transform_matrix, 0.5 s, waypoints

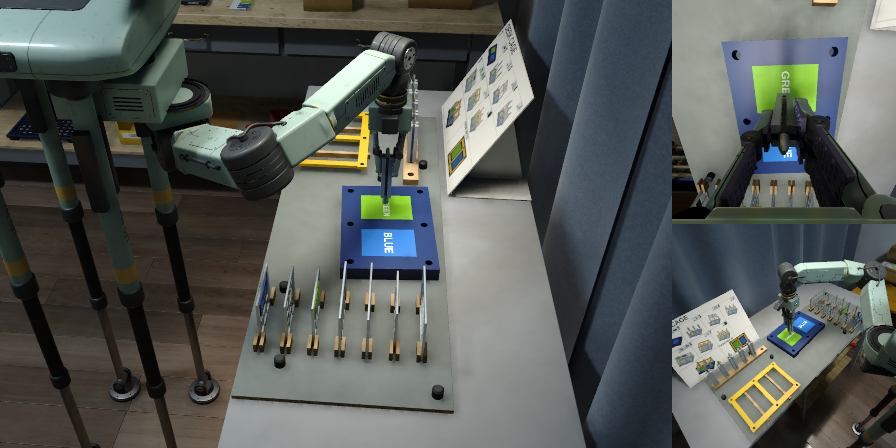R 644 24 976, 0 0 -100, 100 2 0, 21. Base. Camera 636 -1171 1767, -6 78 -62, 100 8 0
matrix: -0.025 1.000 0.002 0.644 1.000 0.025 0.004 0.024 0.004 0.002 -1.000 0.976; gripper: 0.021
base: 0.000 0.000 0.000

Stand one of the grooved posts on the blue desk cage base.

matrix: -0.052 0.999 -0.011 0.595 0.999 0.052 -0.001 -0.113 -0.001 -0.011 -1.000 0.977; gripper: 0.012
